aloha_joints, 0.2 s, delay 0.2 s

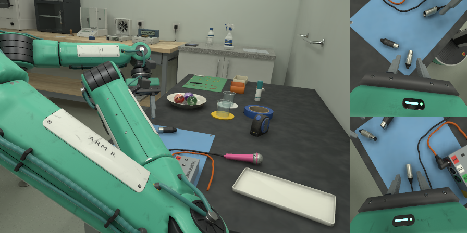R joints 22 54 -30 139 -142 101 62, 460 -293 40, 45 -7 -89, -17 -99 0, 45. L joints 76 -16 -70 32 -86 90 -89, 643 -206 47, -36 -36 -86, -71 71 -1, 45. Torso joints 579. Camera -86 -675 380, 84 41 -36, 46 -88 6
[1.331, -0.275, -1.222, 0.563, -1.508, 1.571, -1.560, 0.40, 0.380, 0.943, -0.527, 2.431, -2.471, 1.761, 1.089, 0.41, 0.579]

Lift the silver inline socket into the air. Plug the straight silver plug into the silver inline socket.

[1.327, -0.267, -1.224, 0.580, -1.508, 1.572, -1.556, 0.40, 0.379, 0.943, -0.526, 2.430, -2.472, 1.759, 1.088, 0.41, 0.578]
